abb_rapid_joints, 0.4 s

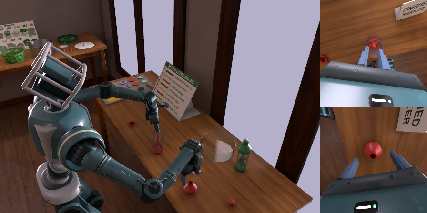R joints 49 46 -46 80 -119 96 -79, 513 -345 886, 0 0 -100, 98 19 0, 92. L joints 78 11 -78 78 -110 88 35, 529 -10 976, 16 -9 -98, -50 -87 -1, 26. Torso joints 437. Base. Camera -122 -1078 1961, 44 70 -55, 84 -54 -2
T_ROB_R: MoveAbsJ [48.7,45.8,-45.7,80.3,-119.0,95.9,-79.1], vmax, fine, tool0;
T_ROB_R: g_MoveTo 92.0;
T_ROB_L: MoveAbsJ [77.7,11.2,-77.9,78.3,-110.2,88.4,34.6], vmax, fine, tool0;
T_ROB_L: g_MoveTo 26.0;
Set_torso [436.5];
Set_base [0.0,0.0,0.0];

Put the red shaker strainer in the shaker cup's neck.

T_ROB_L: MoveAbsJ [76.4,26.9,-75.5,92.7,-110.0,87.2,34.6], vmax, fine, tool0;
T_ROB_L: g_MoveTo 28.4;
